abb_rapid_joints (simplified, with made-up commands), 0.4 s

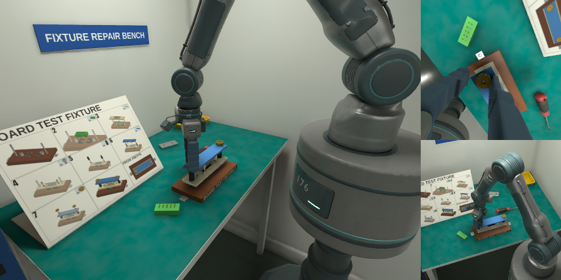R joints 28 37 120 1 23 158, 443 -213 109, 1 1 -100, -11 -99 -1, 42. Torso joints 258. Base. Camera 589 408 483, -29 -85 -43, -95 32 0
MoveAbsJ [27.6,36.7,119.6,1.1,23.3,157.6], v10, fine, tool0;
g_MoveTo 42.1;
Set_torso [257.5];
Set_base [0.0,0.0,0.0];

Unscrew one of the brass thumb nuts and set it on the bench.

MoveAbsJ [27.6,36.7,119.6,1.3,23.4,157.4], v10, fine, tool0;
g_MoveTo 22.1;
Set_base [0.0,-0.1,0.0];
